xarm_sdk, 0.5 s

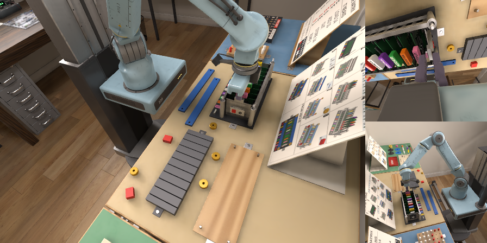R 526 -57 119, 0 0 -100, -2 -100 0, 13. Base. Camera 629 -546 567, -37 53 -76, 88 46 -11
arm.set_servo_cartesian([525.6, -57.1, 119.1, -179.8, 0.2, -0.9])
arm.set_gripper_position(151)
base.move(0.0, 0.0, 0.0)

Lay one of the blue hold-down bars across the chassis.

arm.set_servo_cartesian([526.4, -56.9, 139.9, -179.8, 0.2, -0.9])
